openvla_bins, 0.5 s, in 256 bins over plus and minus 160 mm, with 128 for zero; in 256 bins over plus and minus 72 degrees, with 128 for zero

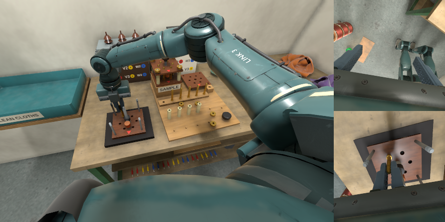R -194 -11 580, 0 68 73, 97 -17 15, 9. L -468 134 148, 0 67 74, 87 -37 34, 110. Base. Head -30 48. Camera 512, 0 -67 -74

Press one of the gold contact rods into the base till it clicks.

128 141 142 128 128 128 1 128 128 128 128 128 128 255 128 128 128 128 128
